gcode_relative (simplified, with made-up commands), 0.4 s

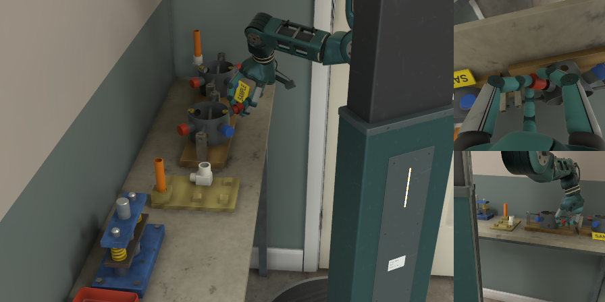R 326 166 71, 15 40 -90, -37 87 32, 15, tips 0 -3 145, 20 12 152, -18 10 152. Base. Camera -1032 758 812, 80 -32 -51, -39 -92 -3

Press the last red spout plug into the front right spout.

G91 G1 X-2.2 Y7.2 Z-0.1 A-0.8 B-0.5 C-0.5 S0.0
M100 (thumb) 0.0 -1.2 0.5
M100 (index) 0.0 0.0 1.0
